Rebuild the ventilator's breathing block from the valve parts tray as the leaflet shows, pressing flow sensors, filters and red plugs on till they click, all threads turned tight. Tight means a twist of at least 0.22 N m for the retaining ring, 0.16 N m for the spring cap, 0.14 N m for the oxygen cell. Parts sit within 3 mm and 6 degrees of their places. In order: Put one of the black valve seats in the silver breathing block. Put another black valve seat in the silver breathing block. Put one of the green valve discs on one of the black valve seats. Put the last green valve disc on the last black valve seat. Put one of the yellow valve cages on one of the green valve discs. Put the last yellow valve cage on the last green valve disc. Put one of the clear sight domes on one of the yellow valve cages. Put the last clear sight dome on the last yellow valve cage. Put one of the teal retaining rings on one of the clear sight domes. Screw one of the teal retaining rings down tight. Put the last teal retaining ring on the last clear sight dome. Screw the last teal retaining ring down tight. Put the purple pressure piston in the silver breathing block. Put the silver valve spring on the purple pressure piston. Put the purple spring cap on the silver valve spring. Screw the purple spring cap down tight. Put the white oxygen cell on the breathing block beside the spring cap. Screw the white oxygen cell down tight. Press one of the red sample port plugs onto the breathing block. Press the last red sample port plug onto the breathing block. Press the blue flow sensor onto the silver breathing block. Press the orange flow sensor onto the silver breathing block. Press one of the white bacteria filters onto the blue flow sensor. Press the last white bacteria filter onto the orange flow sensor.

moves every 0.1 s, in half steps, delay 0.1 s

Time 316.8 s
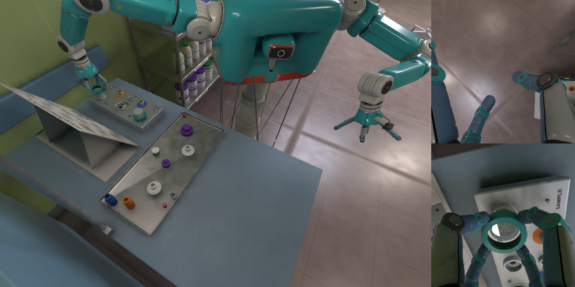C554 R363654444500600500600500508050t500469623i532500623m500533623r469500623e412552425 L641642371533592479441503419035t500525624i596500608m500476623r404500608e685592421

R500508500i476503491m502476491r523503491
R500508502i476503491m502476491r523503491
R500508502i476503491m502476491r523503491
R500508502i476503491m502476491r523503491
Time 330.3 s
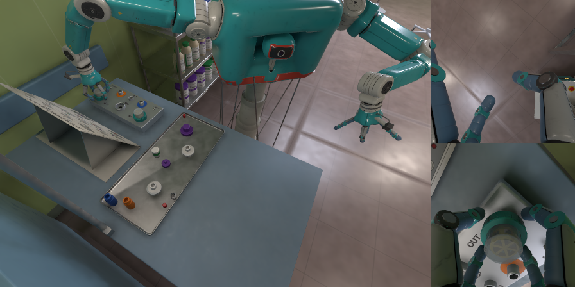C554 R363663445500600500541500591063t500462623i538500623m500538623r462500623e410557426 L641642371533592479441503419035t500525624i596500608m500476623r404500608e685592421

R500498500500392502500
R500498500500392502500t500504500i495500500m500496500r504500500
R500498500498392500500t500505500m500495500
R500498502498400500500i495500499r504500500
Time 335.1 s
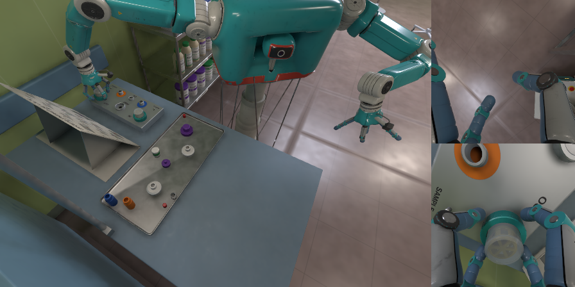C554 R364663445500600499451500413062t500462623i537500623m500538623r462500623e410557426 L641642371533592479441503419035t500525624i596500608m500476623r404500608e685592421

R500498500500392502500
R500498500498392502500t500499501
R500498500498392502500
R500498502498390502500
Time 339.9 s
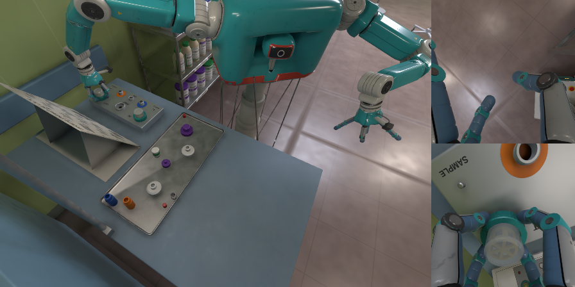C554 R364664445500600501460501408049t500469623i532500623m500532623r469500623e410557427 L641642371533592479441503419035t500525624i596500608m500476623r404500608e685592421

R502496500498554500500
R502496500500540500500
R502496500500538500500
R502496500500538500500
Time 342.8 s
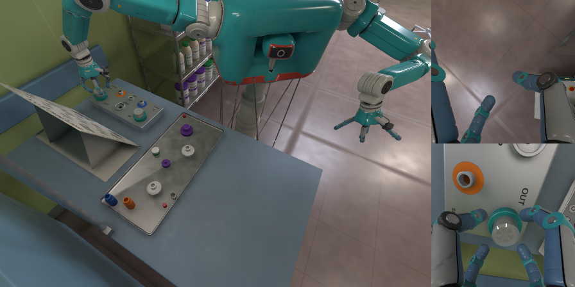C554 R370650444500600501413500451049t500470623i531500623m500532623r468500623e417543419 L641642371533592479441503419035t500525624i596500608m500476623r404500608e685592421

R605484487498480500500t500505500i495500500m500495500r510500500
R605494485498480500500t500506500i494500500m500495500r505500500
R604498479500480498500t500501500i498500500m500498500r501500500
R603498468500480498500t500506498i492500497m500492497r505500498
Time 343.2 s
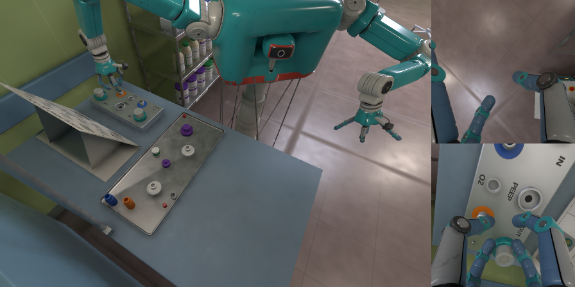C554 R393647441499600500422500438032t500478623i523500623m500524623r478500623e425531416 L641642371533592479441503419035t500525624i596500608m500476623r404500608e685592421

R599498457500480498500t500501500i497500500m500497500r502500500
R594498450500480500500t500505498i493500498m500494498r506500498
R587498442500480500500t500508496i489500495m500489495r512500495
R583498433498480498500t500499501i501500501m500501501r499500501
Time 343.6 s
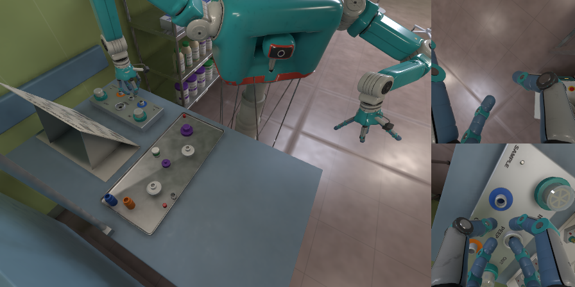C554 R414647431499600500432500427023t500482622i517500622m500518622r482500622e431523420 L641642371533592480441503419035t500525624i596500608m500476623r404500608e685592421

R578498428500480498500t500496502i505500502r496500502
R575498424500480500500
R566498418500480500500
R557498412498482500500
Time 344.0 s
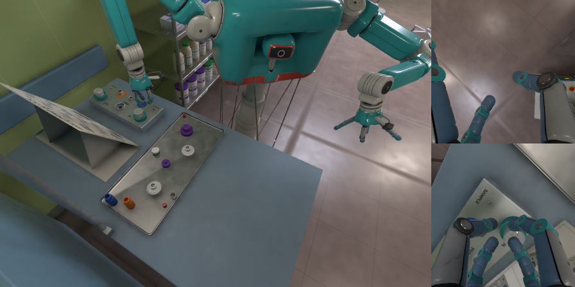C554 R431647414500600500443500418025t500480623i519500623m500519623r481500623e431522423 L641642371533592479441503419035t500525624i596500608m500476623r404500608e685592421

R546498407500482500500
R537498399498480500500e483528474
R529498398498480500500
R523500397498480500500
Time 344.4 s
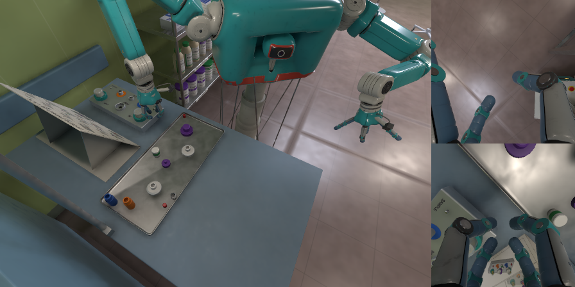C554 R440647393500600500456500410026t500480623i520500623m500520623r480500623e427528418 L641642371533592479441503419035t500525624i596500608m500476623r404500608e686592421

R519508398498480498500
R516522401498480500500
R512536421500484500500
R505546454500488500500
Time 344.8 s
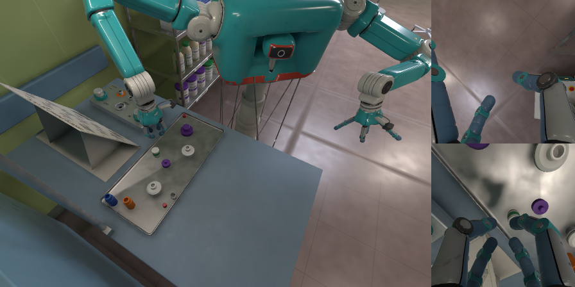C554 R445651371500600500469500405026t500480623i520500623m500520623r480500623e414553417 L641642371533592479441503419035t500525624i596500608m500476623r404500608e686592421

R504538480498492502500
R503516495
hold
R500498502
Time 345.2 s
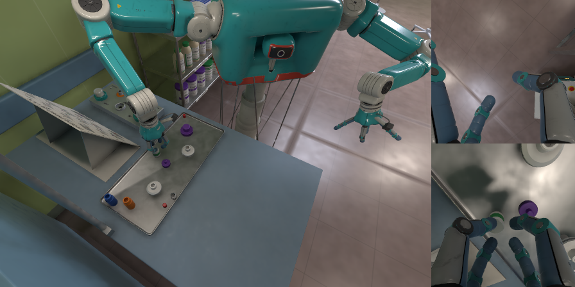C554 R445657367500600500474500404026t500480623i520500623m500520623r480500623e411564417 L641642371533592480441503419035t500525624i596500608m500476623r404500608e685592421

hold
B500500505
R500498502 B500500517
B500500532
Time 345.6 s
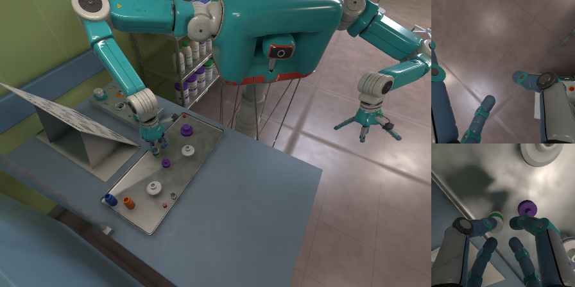C554 R446658365500600500475500403026t500480623i520500623m500520623r480500623e411563414 L642642372533592480442503418035t500525624i596500608m500476623r404500608e686592423

R500498500 L501498504 B500501536
B500502525
hold
R497498504 L498496500
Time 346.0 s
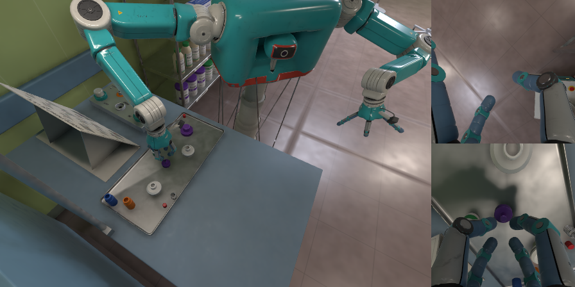C554 R453658357500600500482500402026t500480623i520500623m500520623r480500623e414564404 L648643378534592483448503415035t500525624i596500608m500476623r404500608e688592432

hold
hold
hold
hold
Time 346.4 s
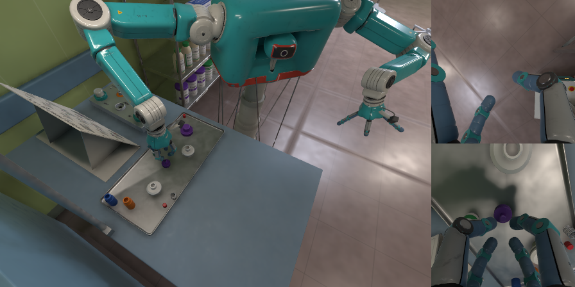C554 R453658358500600500482500402026t500480623i520500623m500520623r480500623e414564404 L648642379535592482448503415035t500525624i596500608m500476623r404500608e688592432

hold
R500496502
hold
hold
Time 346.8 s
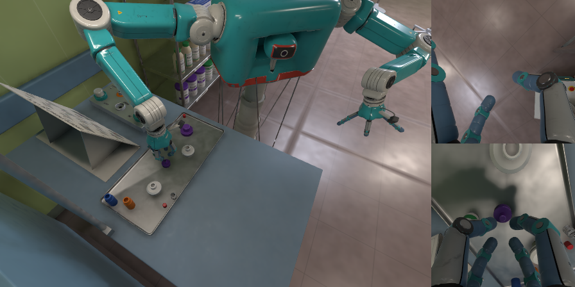C554 R453657358500600500482500402026t500480623i520500623m500520623r480500623e414563404 L648642379535592482448503415035t500525624i596500608m500476623r404500608e688592432

R496528499 B500500500
R492556498
R495562497
R496552499
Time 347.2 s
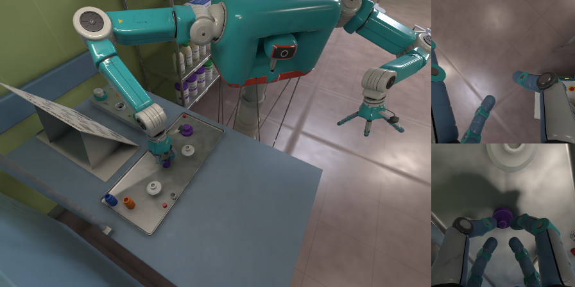C554 R452667357500600500482500402026t500480623i520500623m500520623r480500623e413574404 L648642379535592482448503415035t500525624i596500608m500476623r404500608e688592432

R500528500
hold
R500498500
hold
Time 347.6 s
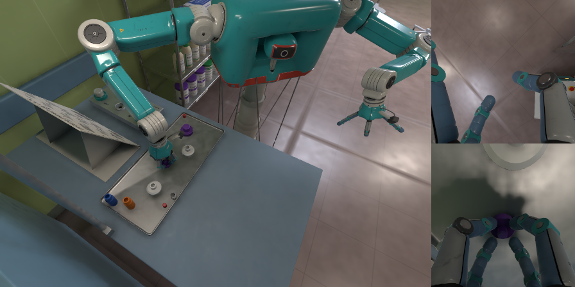C554 R452671357500600500482500402026t500480623i520500623m500520623r480500623e413578404 L648642379535592482448503415035t500525624i596500608m500476623r404500608e688592432

Rt500504500i496500500m500496500r504500500
Rt500505500i495500500m500495500
Rt500505500m500495500r505500500
Rt500505500i495500500m500494500r505500500
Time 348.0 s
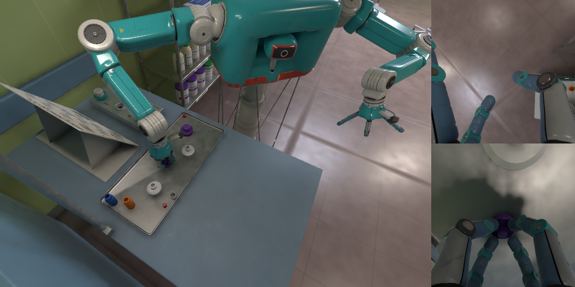C554 R452671357500600500482500402018t500484623i516500623m500516623r483500623e413578404 L648642379535592482448503415035t500525624i596500608m500476623r404500608e688592432

Rt500505500i495500500m500494500r505500500
Rt500505500i495500500m500494500r505500500
Rt500505500i495500500m500494500r505500500
Rt500501500i495500500m500499500r505500500
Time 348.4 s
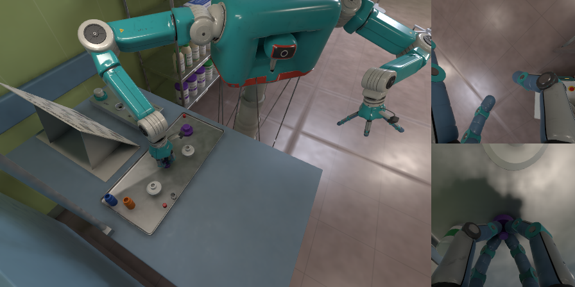C554 R452671357500600500482500402009t500489624i512500624m500511624r488500623e413578404 L648642379535592482448503415035t500525624i596500608m500476623r404500608e688592432

Rt500502499i498500499m500497498r502500499
Rt500506497i493500496m500491495r506500496
Rt500510495i489500493m500486493r511500493
Rt500511494i486500492m500484491r513500492
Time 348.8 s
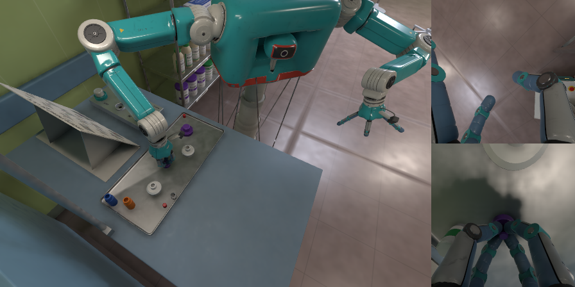C554 R452671357500600500482500402007t500490624i511500623m500510624r489500623e413578404 L648642379535592482448503415035t500525624i596500608m500476623r404500608e688592432

Rm500485492
hold
hold
hold
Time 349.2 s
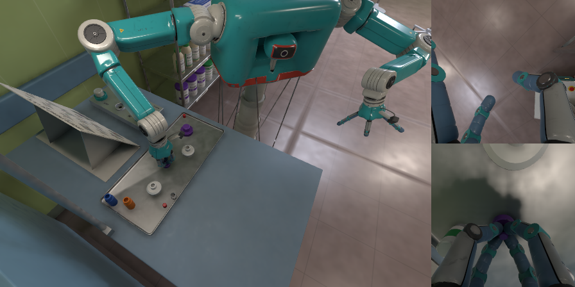C554 R452671357500600500482500402007t500490623i510500623m500510624r490500623e413578404 L648642379535592482448503415035t500525624i596500608m500476623r404500608e688592432

hold
R500496500
hold
hold
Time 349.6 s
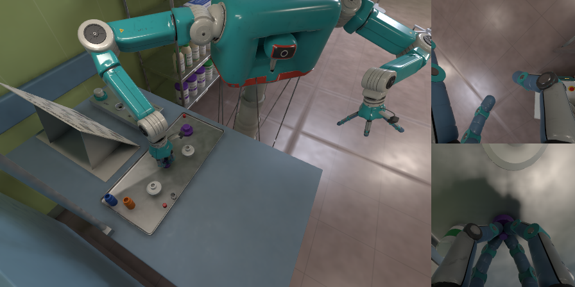C554 R452671357500600500482500402007t500490623i510500623m500510624r490500623e413578404 L648642379535592482448503415035t500525624i596500608m500476623r404500608e688592432

hold
Re501492496
Re505476485
Re508470479
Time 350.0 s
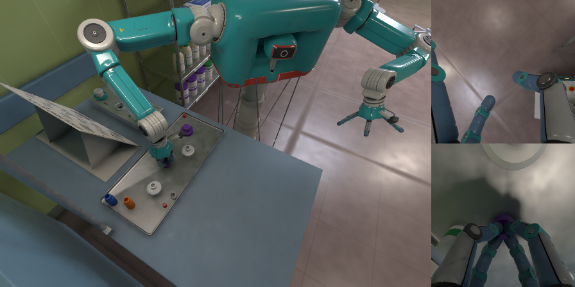C554 R452671357500600500482500402007t500490623i510500623m500510624r490500623e414576403 L648642379535592482448503415035t500525624i596500608m500476623r404500608e688592432

Re508476483
Re507480485
Re507476485
Re510476482
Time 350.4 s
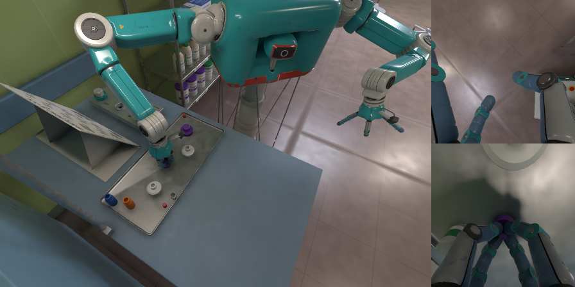C554 R451671357500600500482499402007t500490623i510500623m500510624r490500623e415571399 L648642379535592482448503415035t500525624i596500608m500476623r404500608e688592432

hold
Re506486489
Re509486486
Re509484486
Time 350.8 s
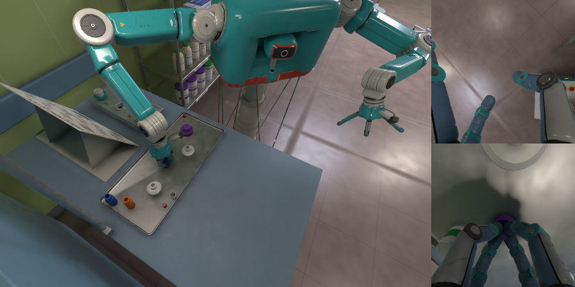C554 R451671357500600499482499402007t500490623i510500623m500510624r490500623e417567396 L648642379535592482448503415035t500525624i596500608m500476623r404500608e688593432

Re509486486
hold
Re509490487
hold
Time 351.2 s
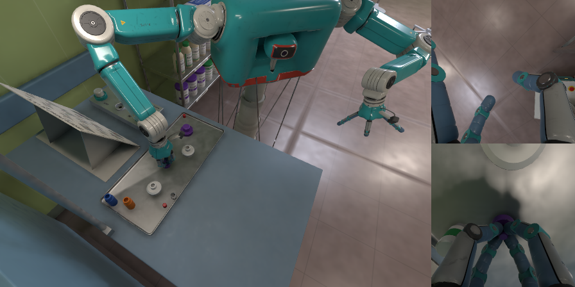C554 R451671357500600500482500402007t500490623i510500623m500510624r490500623e419564394 L648642379535592482448503415035t500525624i596500608m500476623r404500608e688592432

R500496500e509486487
Re511484484
hold
Re511488486
